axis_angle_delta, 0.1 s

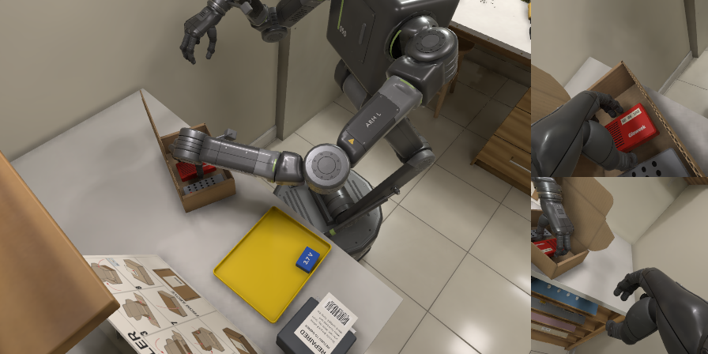R 443 -218 1004, 19 8 -98, 93 30 21, 41, tips 15 19 124, 24 75 125, 6 75 125, -10 40 66, -21 39 59. L 545 61 859, 0 0 -100, -11 99 0, 70, tips 15 -4 124, 24 -89 126, 6 -89 126, -10 -41 64, -22 -40 57. Base. Camera 572 712 1664, -20 -55 -81, -94 33 1

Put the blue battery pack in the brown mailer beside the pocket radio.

right position: 0.0 0.0 0.0; rotation: -0.99 -0.16 -0.06 0.1; gripper: 4.1; thumb: 0.0 0.1 0.0; index: 0.0 0.0 0.0; middle: 0.0 0.0 -0.1; ring: 0.0 0.0 -0.1; little: 0.0 0.0 0.0
left position: 0.0 0.0 4.5; gripper: 7.0; thumb: 0.0 0.1 0.0; index: 0.0 -0.1 0.0; middle: 0.0 -0.1 0.0; ring: 0.0 0.0 0.1; little: 0.1 0.0 0.2
base: 0.0 0.0 0.0
